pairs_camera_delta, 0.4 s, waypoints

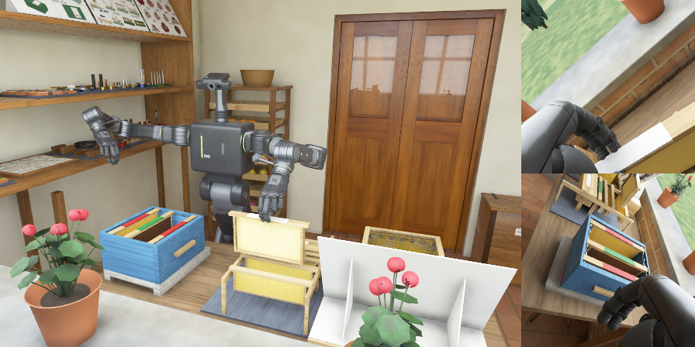R -668 -56 1675, -1 96 27, 74 19 -65, 28, tips 15 25 124, 23 67 126, 7 68 125, -10 40 66, -21 39 59. L 24 138 1191, -4 97 22, 41 -19 89, 16, tips 15 -30 124, 24 -61 126, 7 -62 125, -10 -43 56, -22 -42 51. Base. Camera 785, 1 -96 -27

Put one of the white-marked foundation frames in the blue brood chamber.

R: position x=+0 y=+0 z=+0 grip=+1 thumb thumb_x=+0 thumb_y=+0 thumb_z=+0 index index_x=+0 index_y=+0 index_z=+0 middle middle_x=+0 middle_y=+0 middle_z=+0 ring ring_x=+0 ring_y=+0 ring_z=+0 little little_x=-1 little_y=+0 little_z=-1 | L: position x=-130 y=-55 z=+53 rotation rx=-0.1 ry=+22.6 rz=+6.7 grip=-14 thumb thumb_x=+3 thumb_y=-28 thumb_z=-10 index index_x=-3 index_y=+15 index_z=-5 middle middle_x=-1 middle_y=+13 middle_z=-6 ring ring_x=+0 ring_y=+0 ring_z=+0 little little_x=+0 little_y=+0 little_z=+0 | base forward=+0 left=+0 turn_left=+0.0
